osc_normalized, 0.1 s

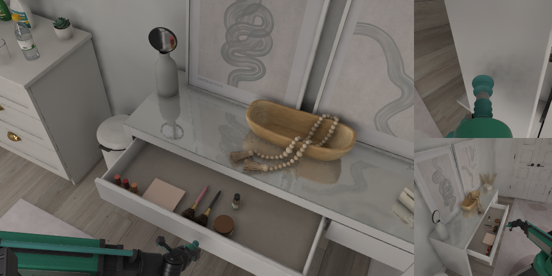R 55 -598 36, 55 -54 -64, 55 -35 76, 40. Camera -513 -461 1261, 63 -20 -75, -30 -95 0

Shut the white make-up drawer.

[0.014, -0.015, 0.000, 0.000, 0.000, 0.000, -1.00]
